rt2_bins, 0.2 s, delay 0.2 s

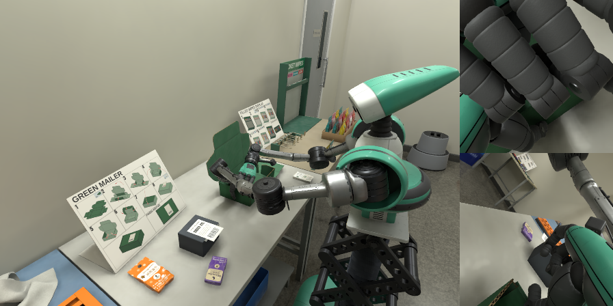R 486 115 92, 4 52 -85, -41 79 46, 24, tips 14 22 106, 16 78 107, 6 43 74, -10 40 66, -21 39 60. L 559 78 29, 0 3 -100, 12 99 2, 5, tips 15 -38 123, 20 -58 125, 4 -57 123, -12 -56 122, -28 -57 110. Base. Camera 54 990 758, 46 -78 -43, -86 -50 -1

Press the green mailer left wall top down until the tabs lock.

0 128 126 144 127 125 127 159 129 126 129 128 128 128 128 128 128 128 128 128 128 128 128 128 127 123 136 128 129 254 128 128 128 128 128 128 128 128 128 128 128 128 128 128 128 128 128 128
